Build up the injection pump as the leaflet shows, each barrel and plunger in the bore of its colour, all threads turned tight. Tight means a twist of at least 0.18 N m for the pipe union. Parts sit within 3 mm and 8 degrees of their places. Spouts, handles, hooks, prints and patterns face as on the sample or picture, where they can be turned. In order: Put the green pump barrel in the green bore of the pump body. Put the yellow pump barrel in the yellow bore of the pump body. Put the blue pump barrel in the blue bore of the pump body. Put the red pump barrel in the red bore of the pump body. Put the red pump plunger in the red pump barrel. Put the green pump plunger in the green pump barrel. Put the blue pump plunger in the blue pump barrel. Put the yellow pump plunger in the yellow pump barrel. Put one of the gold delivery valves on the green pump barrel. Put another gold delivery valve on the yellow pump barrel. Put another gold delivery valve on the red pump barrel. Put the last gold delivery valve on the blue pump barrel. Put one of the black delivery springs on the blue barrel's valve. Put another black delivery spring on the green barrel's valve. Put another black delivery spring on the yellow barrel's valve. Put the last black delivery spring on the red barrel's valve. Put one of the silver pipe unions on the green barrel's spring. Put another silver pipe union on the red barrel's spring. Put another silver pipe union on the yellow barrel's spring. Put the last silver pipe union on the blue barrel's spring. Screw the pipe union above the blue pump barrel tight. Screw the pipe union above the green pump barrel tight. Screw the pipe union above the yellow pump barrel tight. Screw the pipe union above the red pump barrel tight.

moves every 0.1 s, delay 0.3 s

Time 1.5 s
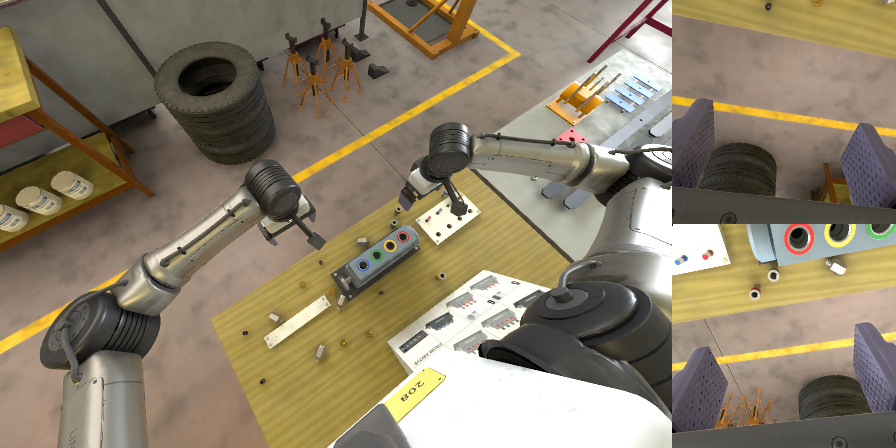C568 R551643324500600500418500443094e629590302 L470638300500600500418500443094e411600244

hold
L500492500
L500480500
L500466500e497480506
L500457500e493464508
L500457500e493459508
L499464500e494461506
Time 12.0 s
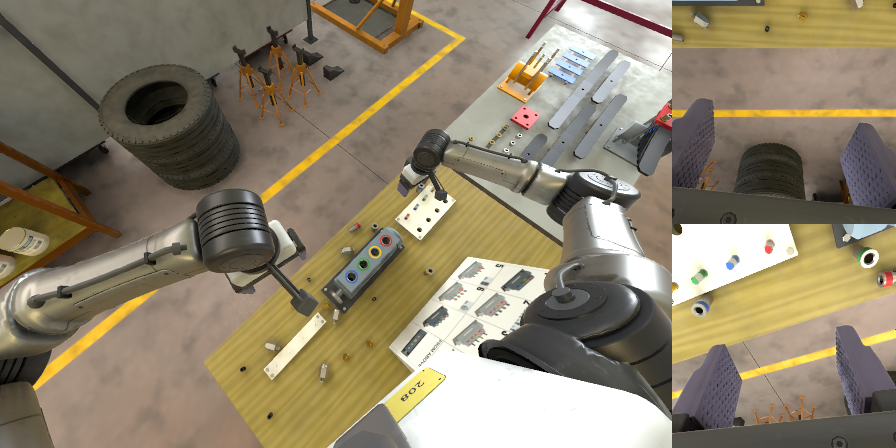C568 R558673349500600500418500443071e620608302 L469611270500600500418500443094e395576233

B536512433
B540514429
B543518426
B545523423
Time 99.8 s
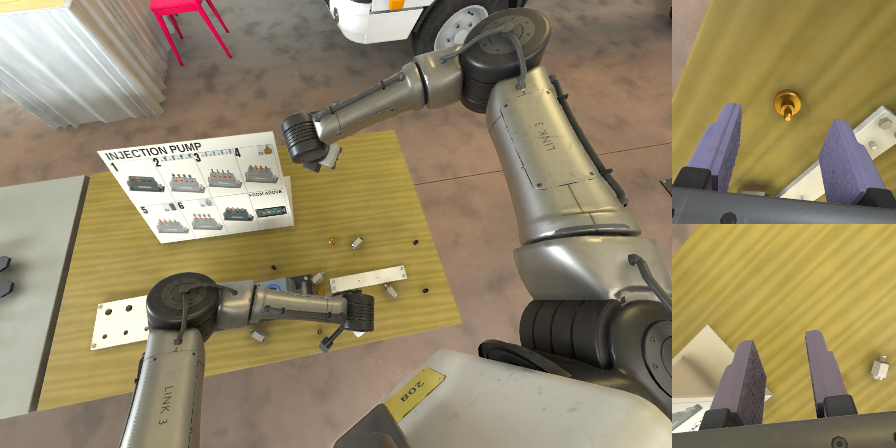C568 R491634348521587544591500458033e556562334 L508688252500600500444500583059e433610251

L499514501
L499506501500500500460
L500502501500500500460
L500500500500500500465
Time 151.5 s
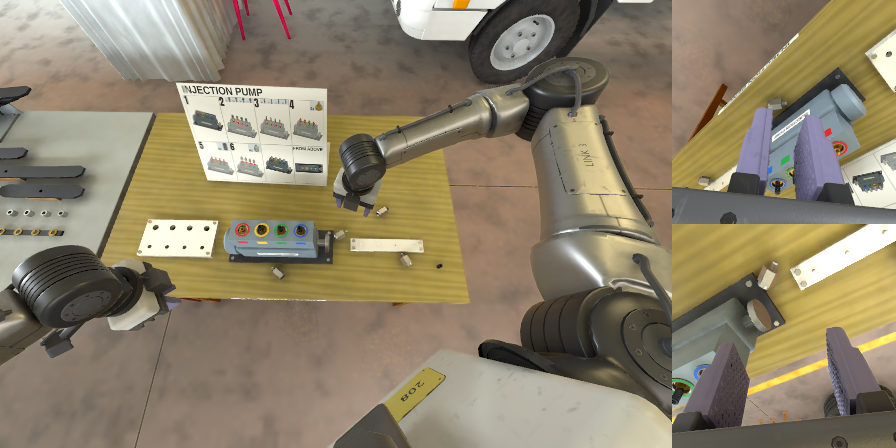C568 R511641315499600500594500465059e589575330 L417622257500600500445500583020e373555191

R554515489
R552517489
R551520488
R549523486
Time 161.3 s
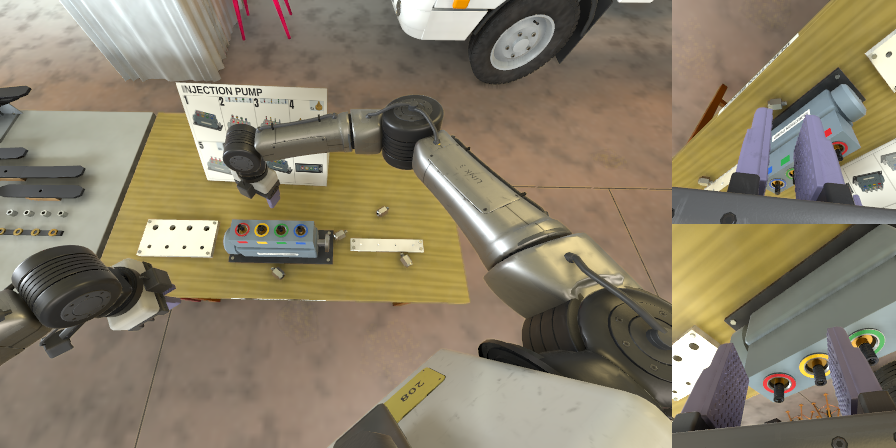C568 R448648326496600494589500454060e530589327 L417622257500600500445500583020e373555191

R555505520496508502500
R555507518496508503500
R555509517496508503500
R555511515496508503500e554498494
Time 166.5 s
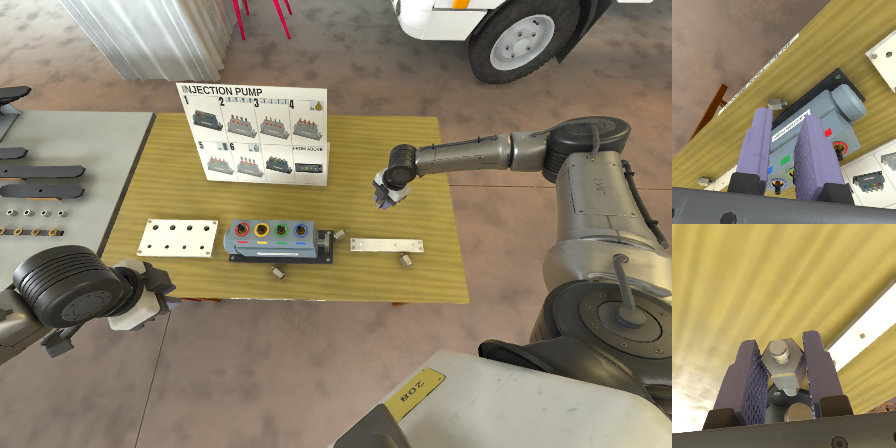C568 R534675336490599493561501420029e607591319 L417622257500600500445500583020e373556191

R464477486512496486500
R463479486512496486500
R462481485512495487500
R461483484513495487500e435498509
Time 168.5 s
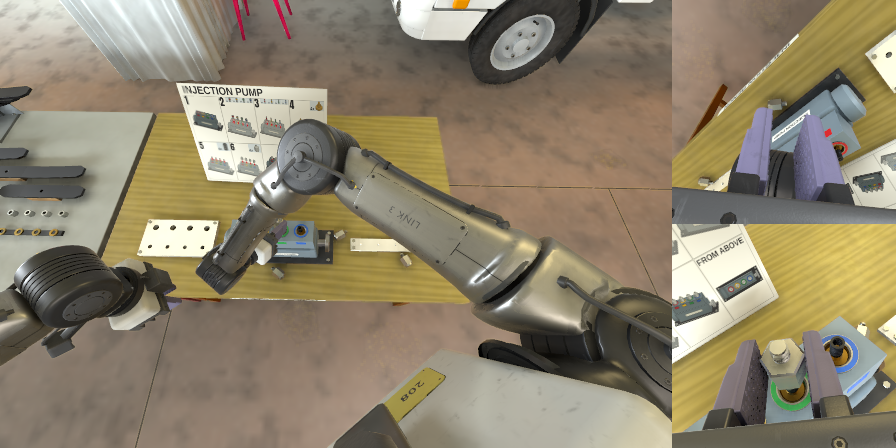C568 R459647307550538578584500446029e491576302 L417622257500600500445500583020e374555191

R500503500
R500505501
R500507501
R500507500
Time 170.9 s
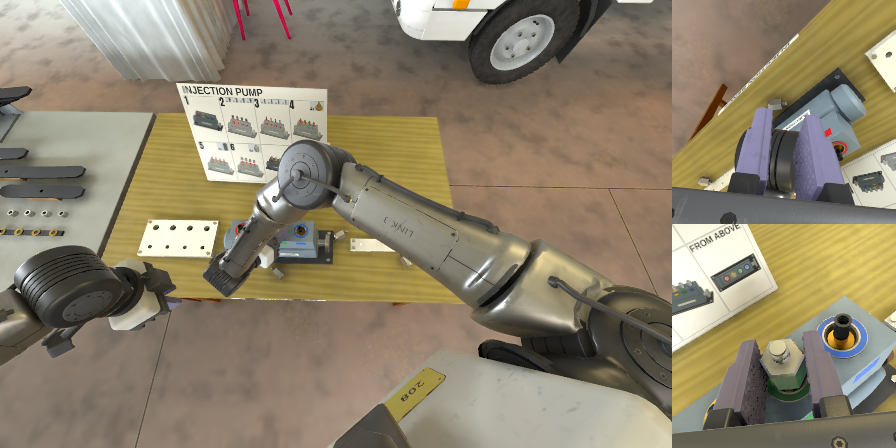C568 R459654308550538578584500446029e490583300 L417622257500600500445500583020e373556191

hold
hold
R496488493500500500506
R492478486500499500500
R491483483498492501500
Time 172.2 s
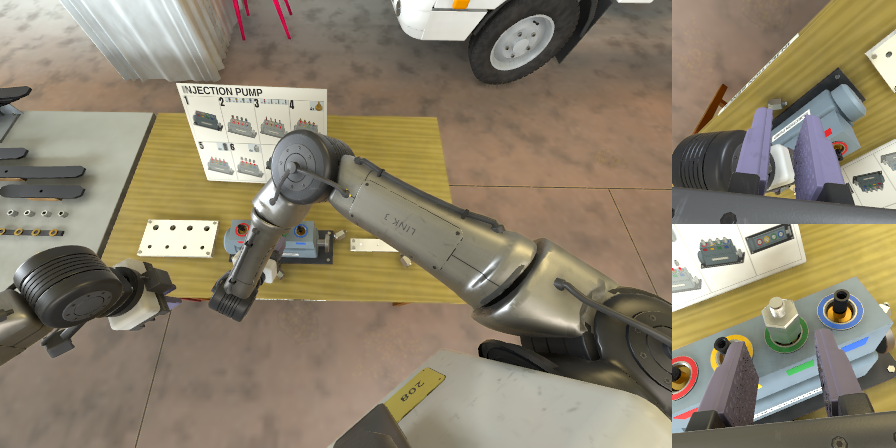C568 R456653297523546586597500474044e489577300 L417622257500600500445500583020e373556191

R498517489494481500500e511514511
R497517490495481500500e514518512
R497519490495481499500e517523513
R497519490495481499500e516519512
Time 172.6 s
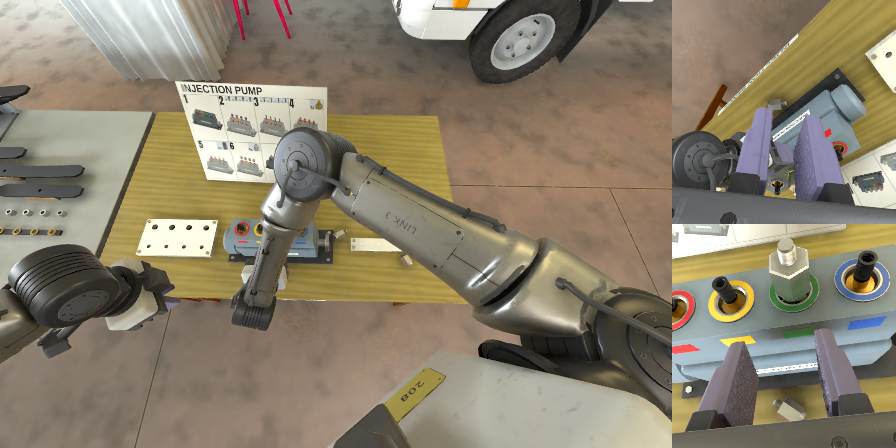C568 R455658292498553585600500502044e490577301 L417621257500600500445500583020e374555191

R497519491494480498500e518518513
R497519493494480498500e521521513
R497520494495481498500e525523515
R497520495495481497500e525522513
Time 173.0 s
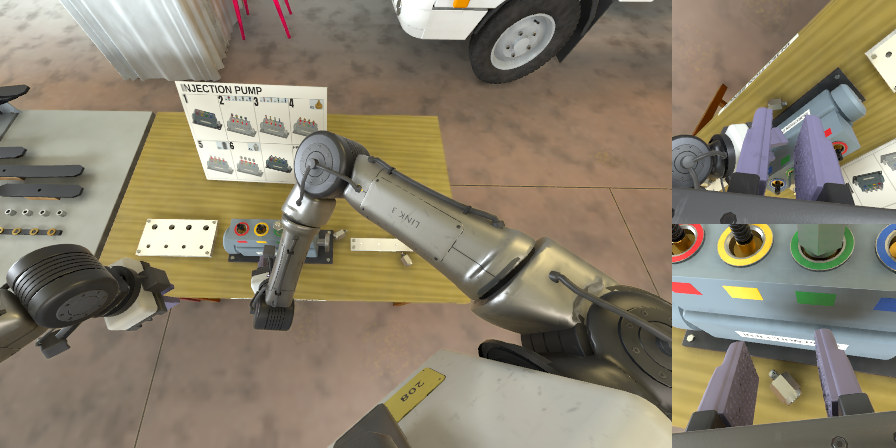C568 R454666288477560577596500529044e496586306 L417621257500600500445500583020e373555191

R496520495495480497500e527521513
R496520497495480497500e528521512
R497520497496480497500e528521510
R497517498496481496500e527518509
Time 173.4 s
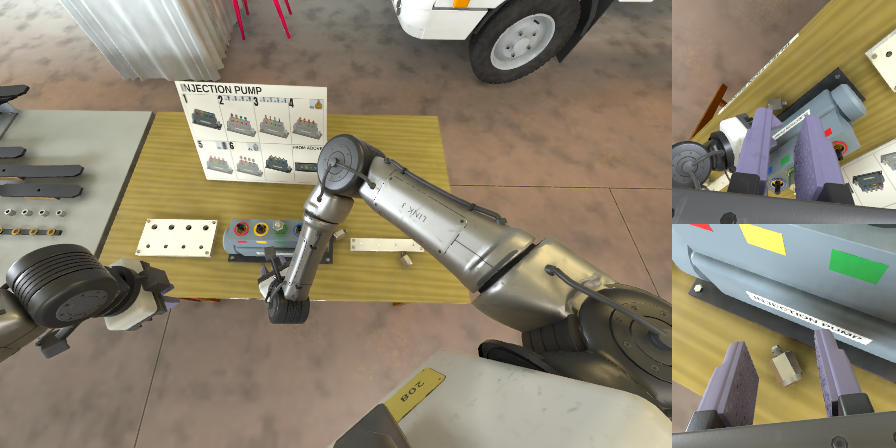C568 R452674285460566563584500554044e505594311 L417621257500600500445500583020e373555191

R498513498496482496500e525513509
R498507500498488498500e517508506
hold
hold
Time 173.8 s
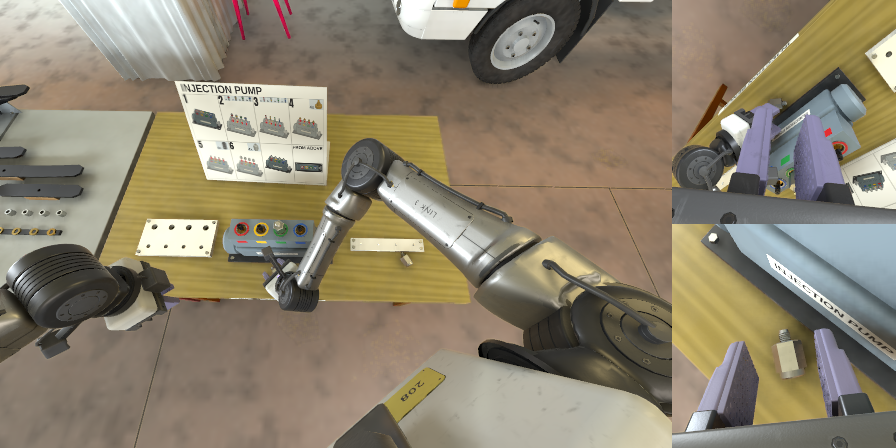C568 R451682283448572546566500575044e517602315 L417621257500600500445500583020e373555191

hold
R497511503
R493522506499500499500
R492526506
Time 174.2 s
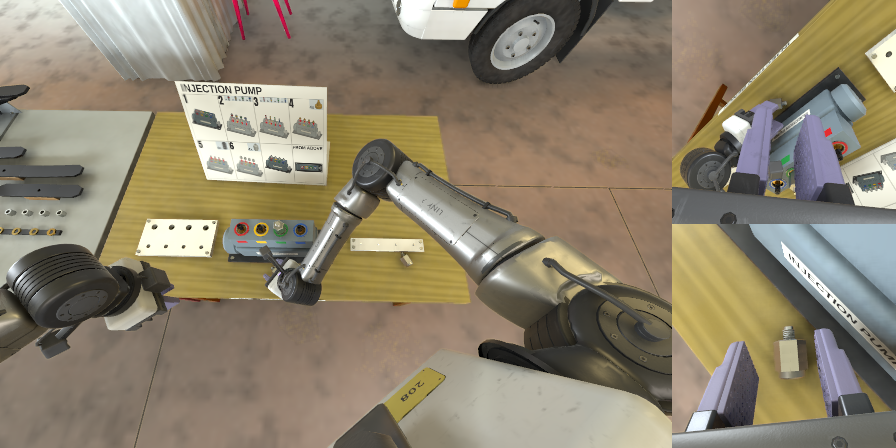C568 R450684283445574539557500582044e521604317 L417621257500600500445500583020e374555191

R493522504
R496514502
hold
hold
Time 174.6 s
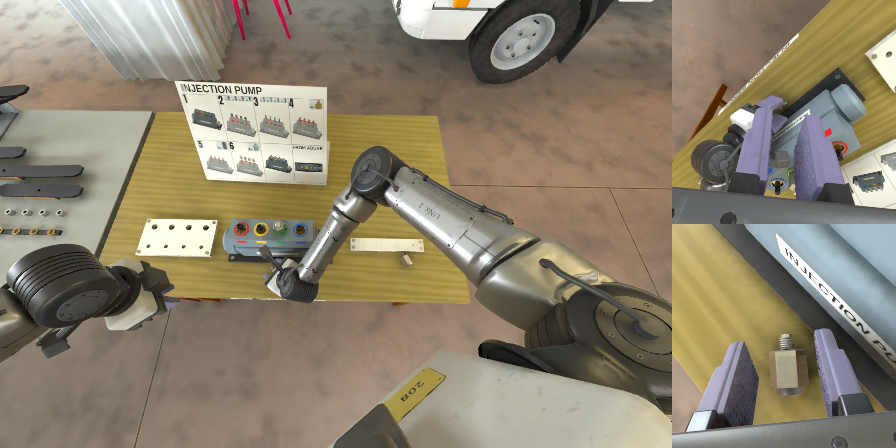C568 R448691285446575538557500582044e520608315 L417621257500600500445500583020e374555191

R500499501
hold
hold
R500500500500500500460
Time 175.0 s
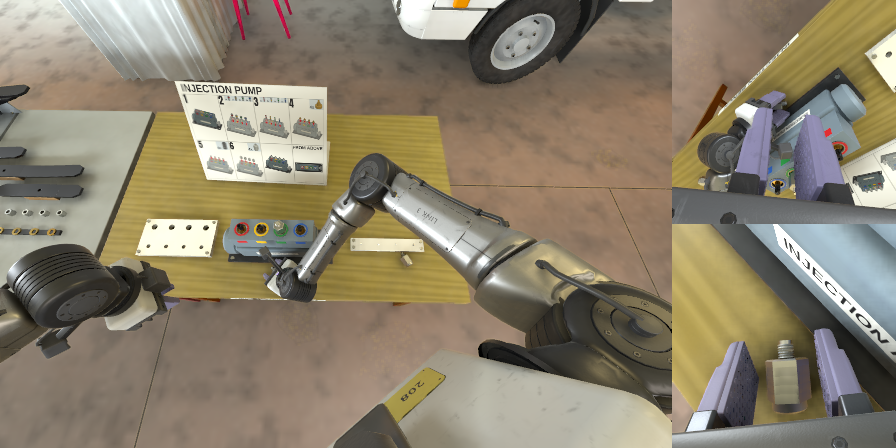C568 R447694286446575538557500582044e519610313 L417621257500600500445500583020e373555191

R500500500500500500460
R500500500500500500460
hold
R500500500500500500461
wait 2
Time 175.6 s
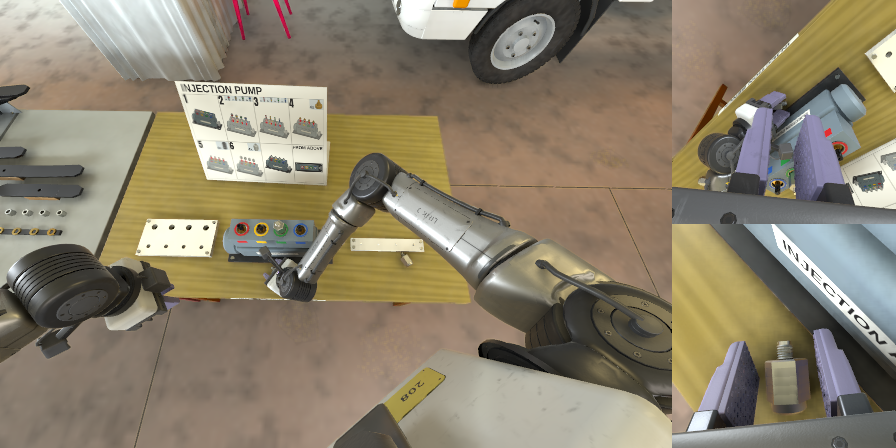C568 R447694286446575538557500582043e520610313 L417621257500600500445500583020e373555191

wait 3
R500493500
R502487500500501500500
R514485500500508500500
R528489499500514500500
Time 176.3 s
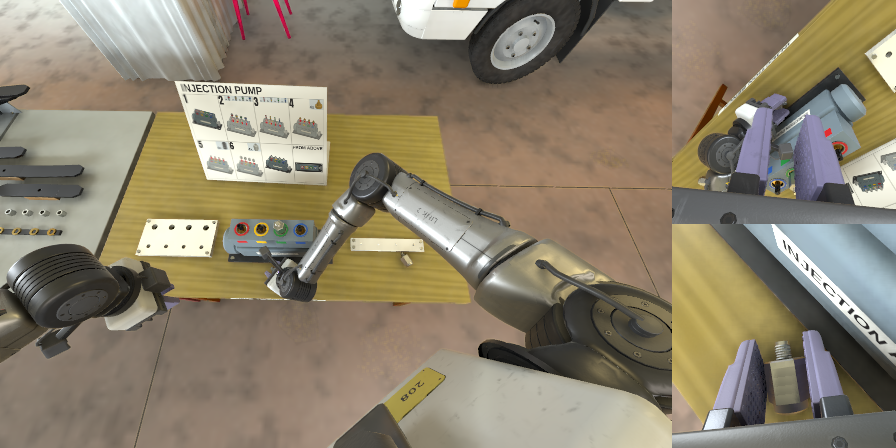C568 R447694286446575538557500582030e520610313 L417621257500600500445500583020e373555191

R537493498500518500500
R539495498501518500500
R538497499501518500500
R538498499500519500500e517512500
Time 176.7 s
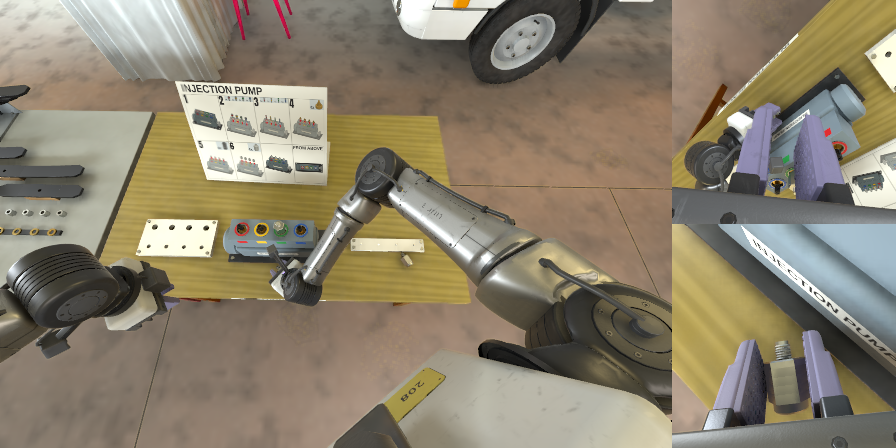C568 R455689286451575545568500574030e523609315 L417621257500600500445500583020e374555191

R539499498500519500500e517512500
R539499498500518500500e518513499
R539501498500518500500e520514498
R539501498500519500500
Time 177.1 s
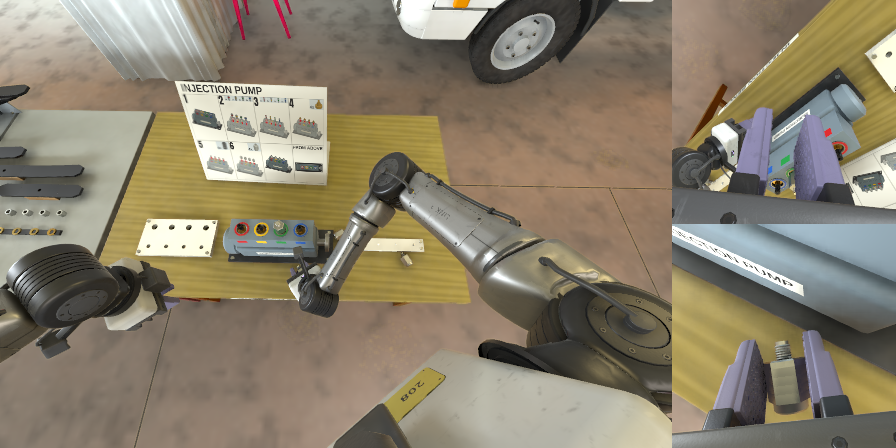C568 R471687285464575556585500553030e530614316 L417621257500600500445500583020e373555191

R539503498500519499500
R538504498500518499500
R532507498500518500500
R524508498500517500500
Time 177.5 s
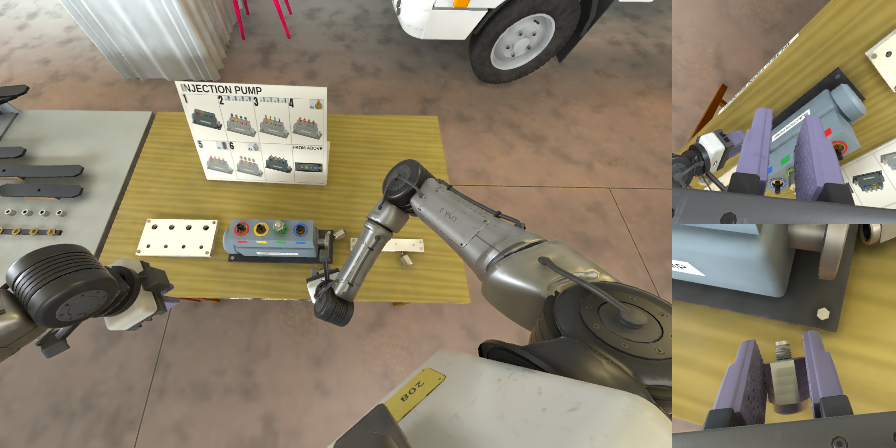C568 R485687284478575563594501533030e539619316 L417621257500600500445500583020e373555191

R512506499500511500500
hold
R500500501
R500500500500500500500
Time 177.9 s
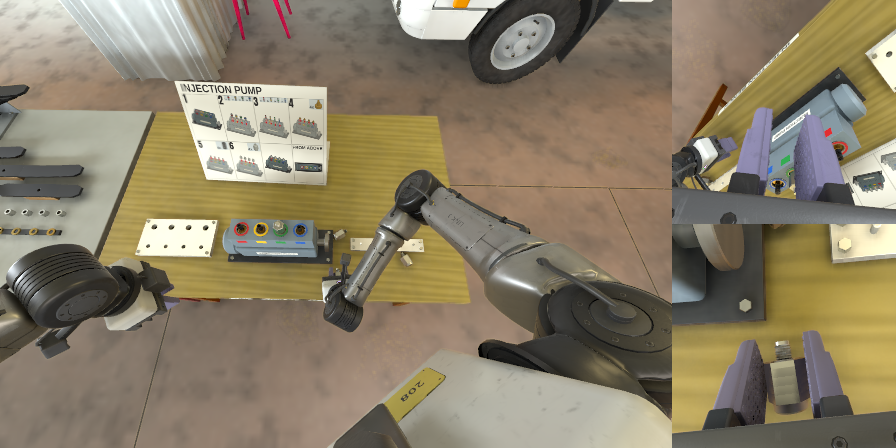C568 R499690283496575566600500506030e547625313 L417621257500600500445500583020e373555191

R500501500
R500505500
R500509500
R500509500
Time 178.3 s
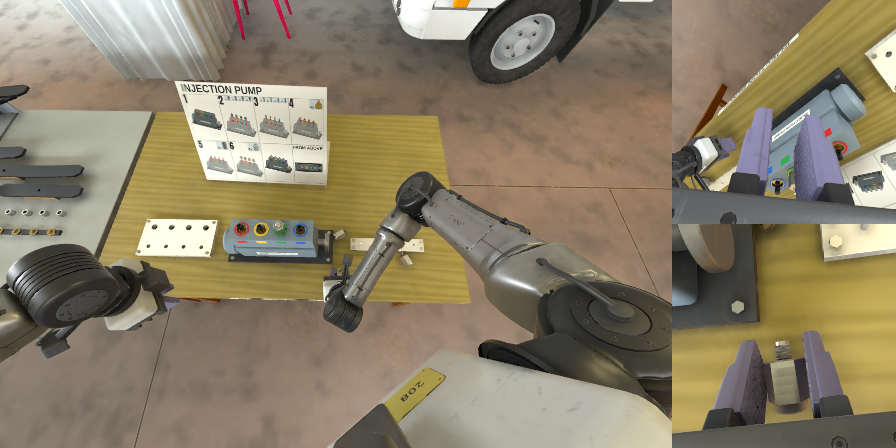C568 R499691283497575566600500504030e548626312 L417621257500600500445500583020e373555191

R500506500
hold
hold
R500501500500500500512
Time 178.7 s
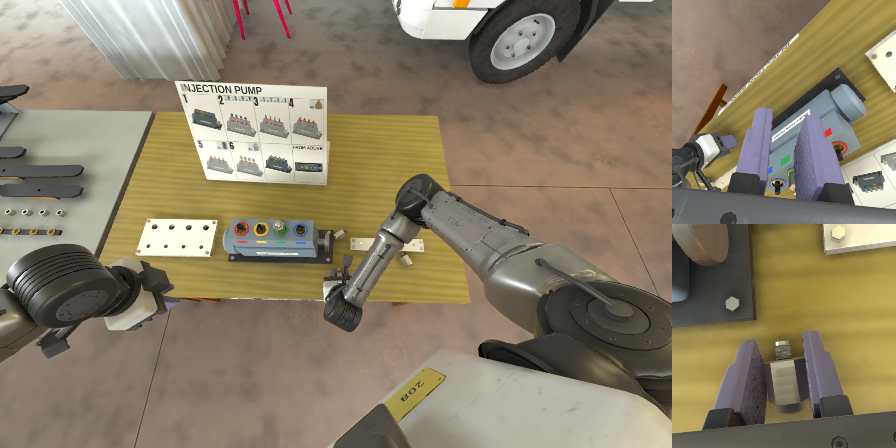C568 R499693283497575566600500504030e548627312 L417621257500600500445500583020e373555191

hold
hold
hold
hold
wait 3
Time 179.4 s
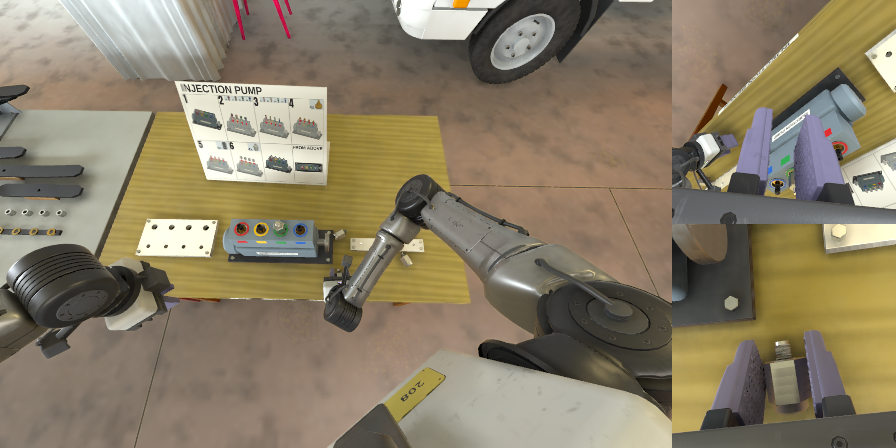C568 R499694283497575566600500504031e548628311 L417621257500600500445500583020e373555191

R500489496500500500536
R500479492499500499500
R500481493492501499500
R500491497485502499500
R501497500481502500500
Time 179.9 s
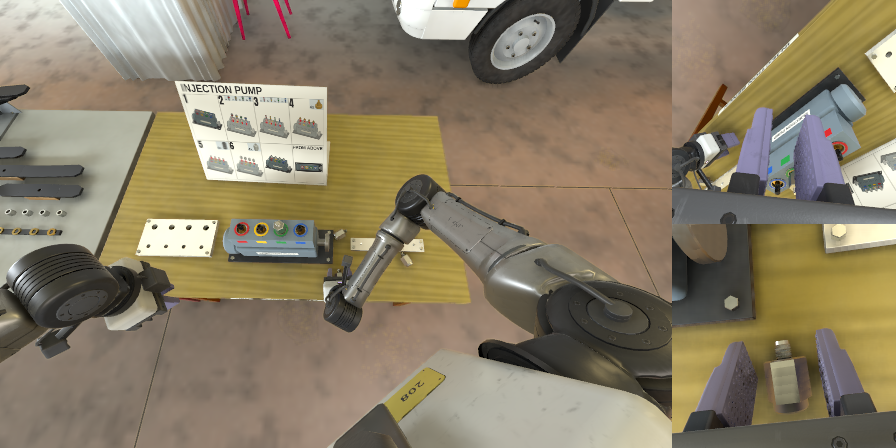C568 R499694283497575566600500504046e547627311 L417621257500600500445500583020e374555191

R500498501480502500500
R500498501479502500500e518485512
R499498500479502500500
R500498501479502500500
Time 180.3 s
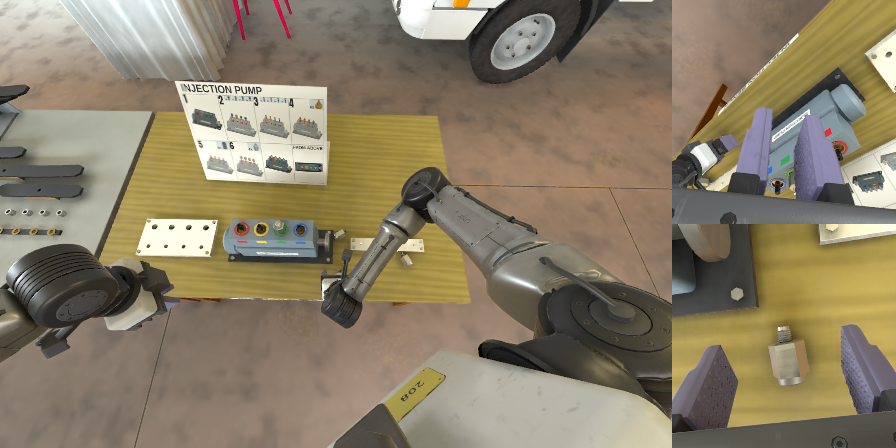C568 R499688281499585552600500502077e552624315 L417621257500600500445500583020e373555191

R500499501480501500500
R500499500480501500500
R500500499481502500500
R500500499487502500500
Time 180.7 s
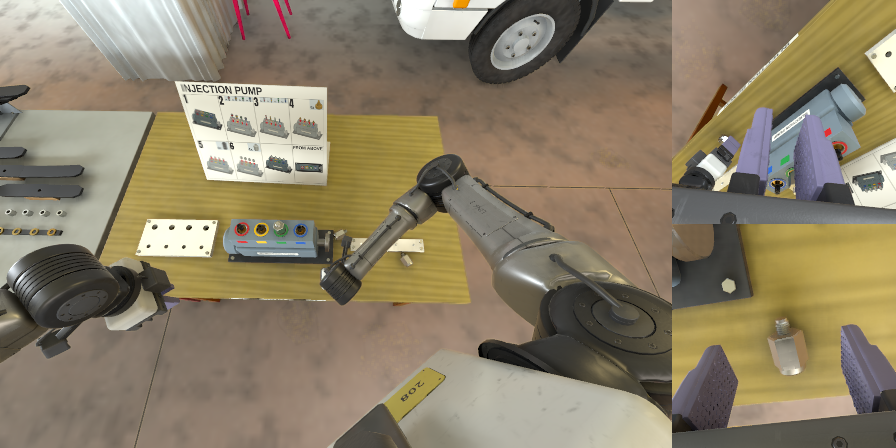C568 R499687281500597525600500499077e559619319 L417621257500600500445500583020e374555191

hold
hold
hold
R500515500500496500460
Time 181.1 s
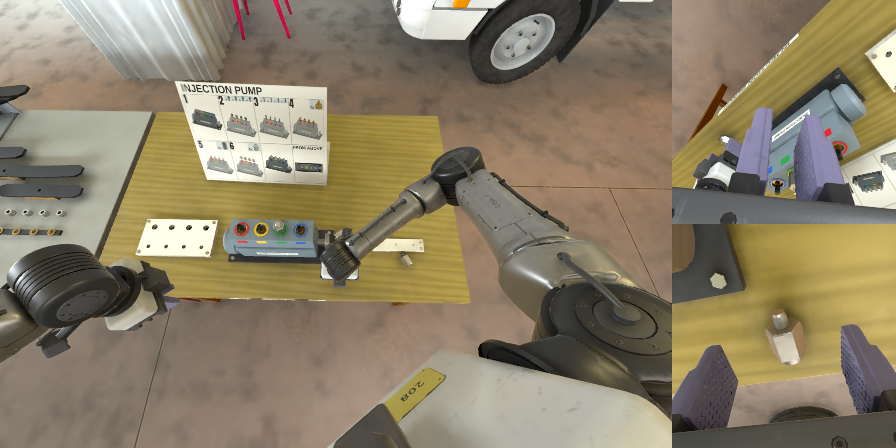C568 R499687281501600501600499497077e565616321 L417621257500600500445500583020e373555191

R500528499500493501460
R501528498500493501460
R501518499501495500500
R501508501501498500460
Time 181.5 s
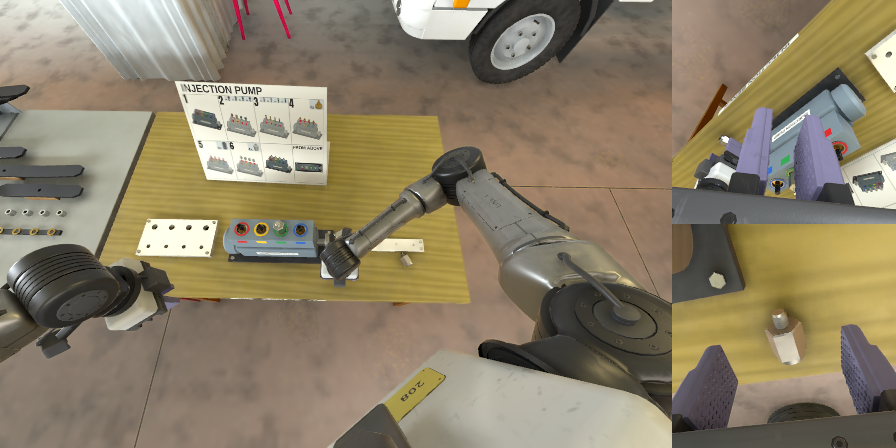C568 R499687281500600500600500498077e565616321 L417621257500600500445500583020e373555191

R500503501500500500460
R500500500500500500460
R500500500500500500460
R499500500500500500463
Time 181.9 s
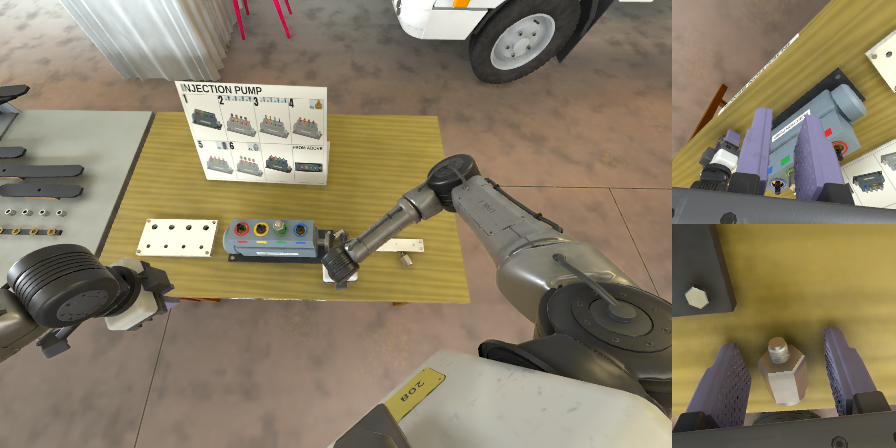C568 R499697281500600500600500506052e564619319 L417621257500600500445500583020e373555191

hold
hold
R500493500
R500484500501500500500
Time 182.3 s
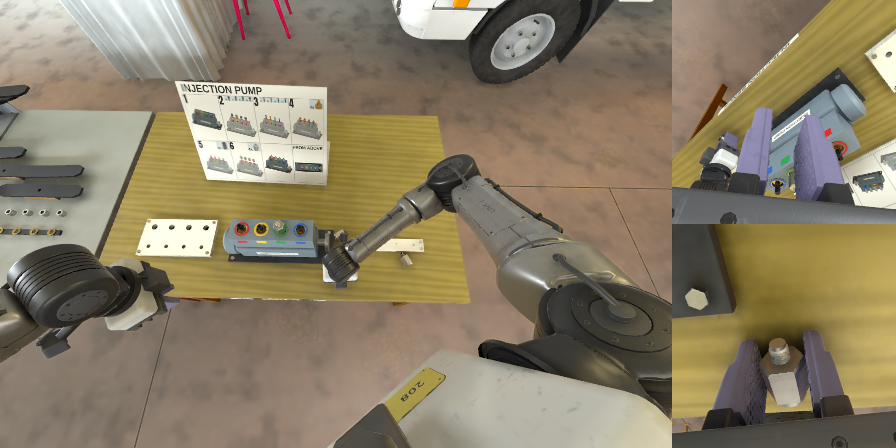C568 R499697281500600500600500506030e564619319 L417621257500600500445500583020e373555191

R498470502508500501500
R496460505515500501500
R492454506519500501500
R489454507520500501500
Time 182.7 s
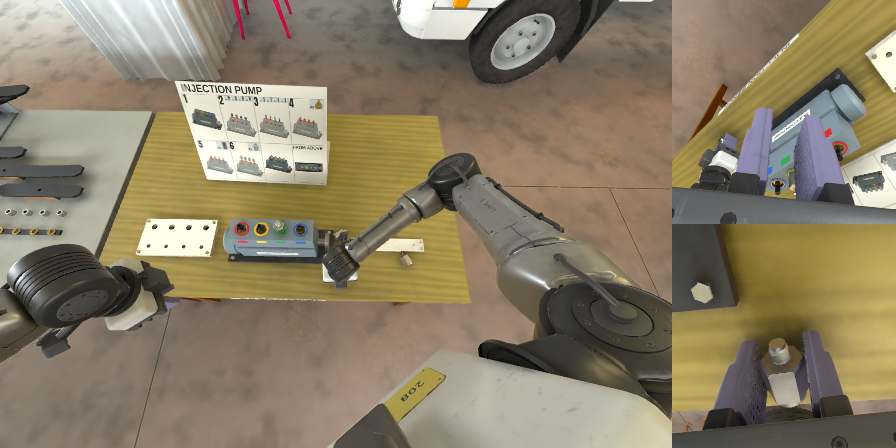C568 R499695281500600501600500506029e564618320 L417621257500600500445500583020e373555191

R484455509520500501500
R480457511520500501500
R475460512520500501500
R472463513520500501500e453477502
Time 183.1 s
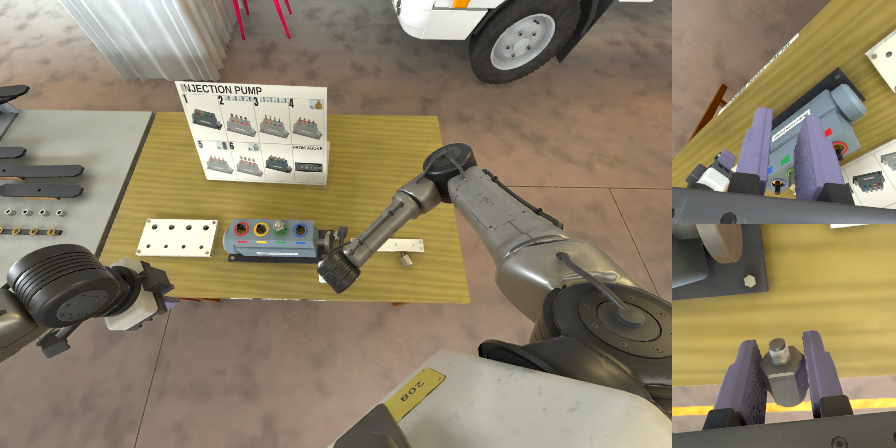C568 R497677283498597524600500506029e559614322 L417621257500600500445500583020e373555191

R468466514520500501500e444462503
R465468515520500501500e438449501
R463472516520500501500e439448494
R461475517520501502500e449462488
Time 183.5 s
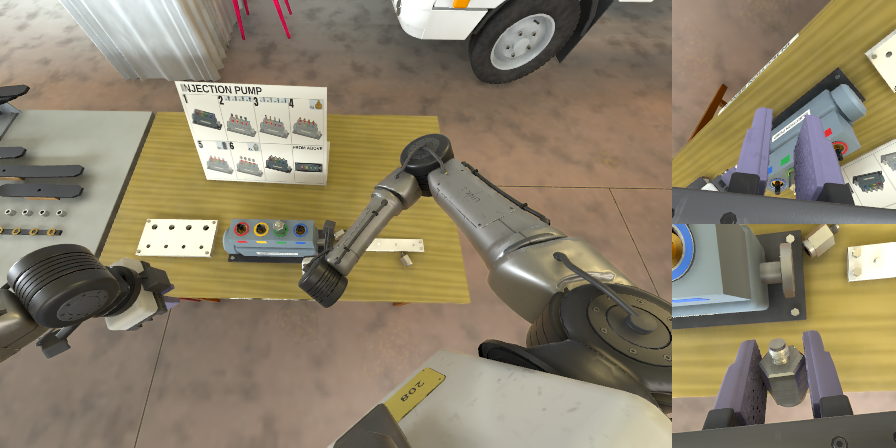C568 R487661288497586551600500506029e543607324 L417621257500600500445500583020e373555191

R460479517520500502500e459476485
R459482516520500501500
R457484516520500501500
R456487516520500501500
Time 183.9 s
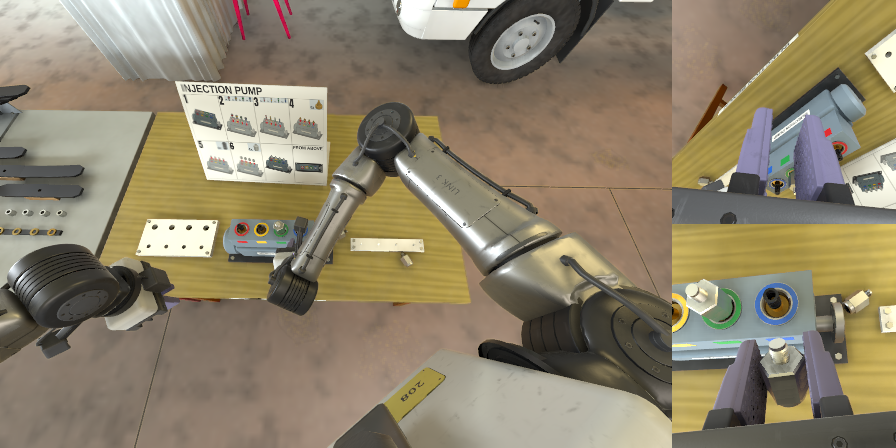C568 R472649294495568573600500506029e520588322 L417621257500600500445500583020e374555191

R456491517520500502500
R457495517520499502500
R457500516520499501500
R458504515520499501500
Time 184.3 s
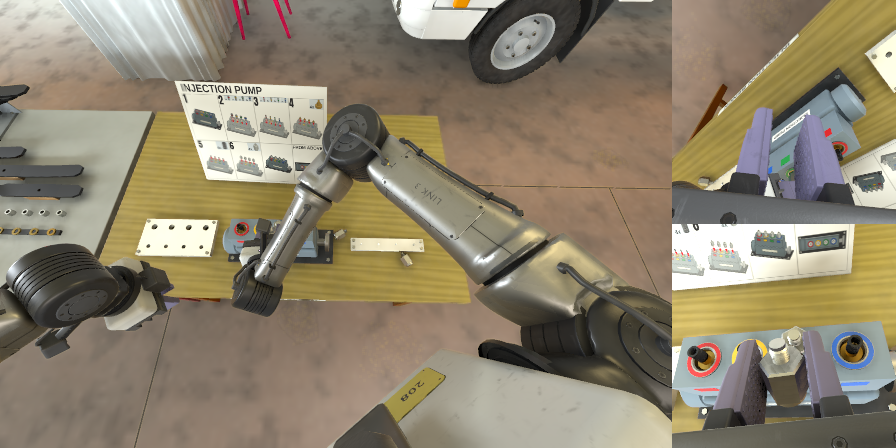C568 R455642301495545589600500506029e505583314 L417621257500600500445500583020e374555191

R467510511519500501500
R478513507518500501500e487527473
R490511503512499500500e496523485
Re500511495
